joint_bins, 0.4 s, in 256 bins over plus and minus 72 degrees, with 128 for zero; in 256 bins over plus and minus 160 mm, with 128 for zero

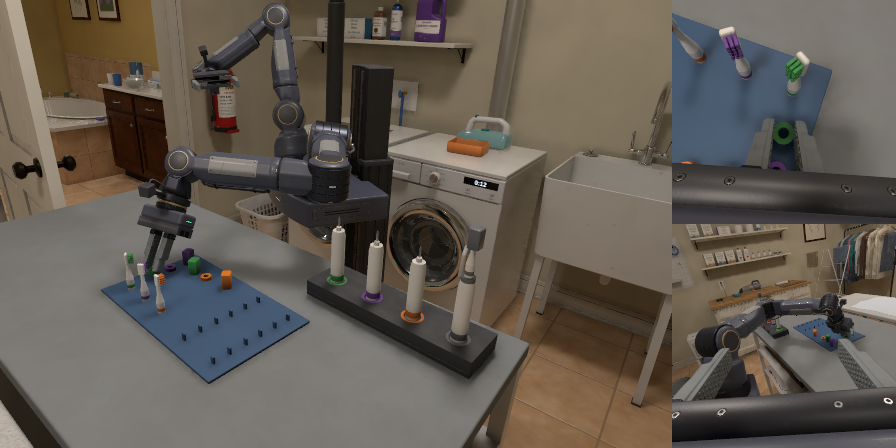R joints 22 2 5 119 59 94 60, 317 -117 334, -5 100 -7, 100 5 -8, 110. L joints 68 71 85 95 59 -81 71, 550 460 36, 40 36 -84, 68 -74 0, 20. Torso joints 521. Base. Camera 508 1372 502, -35 -85 -40, -93 36 3

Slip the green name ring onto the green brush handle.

128 128 128 128 128 128 128 255 149 116 145 142 143 125 119 0 128 128 128 128
